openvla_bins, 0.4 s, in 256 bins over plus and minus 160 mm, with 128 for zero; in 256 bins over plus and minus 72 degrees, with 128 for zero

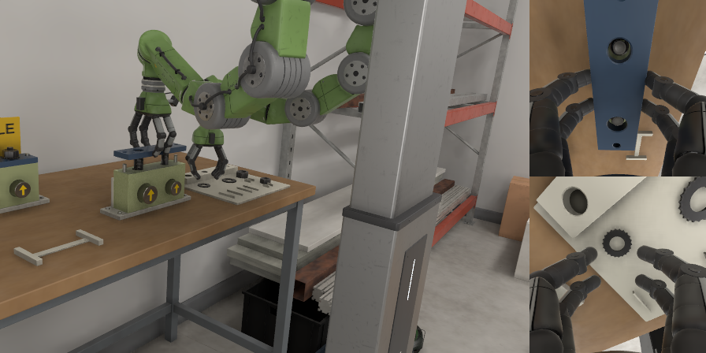R -180 -9 1486, -9 96 25, 93 -1 36, 42, tips 19 -29 147, 18 29 147, -18 29 146, -18 -29 147. L -295 -73 1263, -9 97 25, 82 21 -54, 49, tips 18 33 146, 18 -32 146, -18 -32 146, -18 33 146. Base. Camera 426, 9 -96 -25

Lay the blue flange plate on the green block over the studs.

128 128 128 128 128 128 85 128 128 128 128 128 128 128 128 128 128 128 128 127 144 132 128 128 128 69 128 128 128 128 128 128 128 128 128 128 128 128 128 128 128
